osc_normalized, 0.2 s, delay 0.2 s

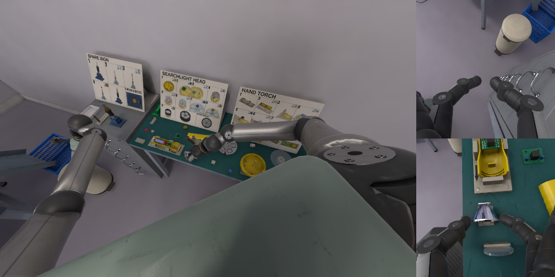R 483 -71 37, 39 45 -81, 74 -67 -1, 41, tips 0 -30 145, 23 99 132, 0 28 146, -23 103 129. L 658 434 106, 4 54 -84, 100 -7 0, 12, tips 0 16 145, 23 -102 129, 0 -14 146, -23 -101 131. Base. Head -23 57. Camera 119 -28 747, 49 -21 -84, -39 -92 0

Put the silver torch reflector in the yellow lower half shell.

[0.000, 0.002, 0.017, 0.000, 0.000, 0.000, 0.63, 0.000, 0.006, -0.001, 0.000, -0.017, 0.014, 0.000, 0.000, 0.000, 0.000, -0.021, 0.019, 0.000, 0.000, 0.000, 0.000, 0.000, 0.000, 0.81, 0.000, 0.000, 0.000, 0.000, 0.000, 0.000, 0.000, 0.000, 0.000, 0.000, 0.000, 0.000, 0.000, 0.000, 0.000, 0.000, 0.000]
